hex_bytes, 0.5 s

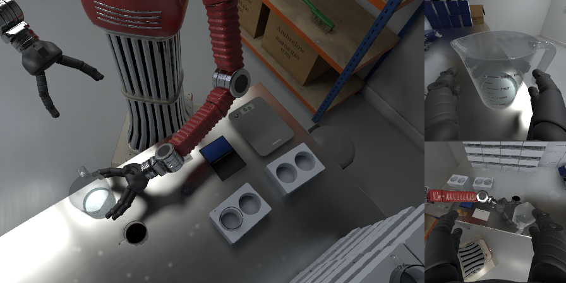R -317 728 491, 60 66 -45, -63 5 -77, 126, tips 18 -74 147, 18 74 147, -18 74 147, -18 -74 147. L -283 1018 308, -85 32 -42, -43 5 90, 126, tips 18 74 147, 18 -74 147, -18 -74 147, -18 74 147. Camera 1098, 5 89 44, 100 -5 0

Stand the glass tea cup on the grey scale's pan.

8008008008008008000008008008008008008008008008008008008007C374A518A6A6D1879000800800800800800800800800800800800800
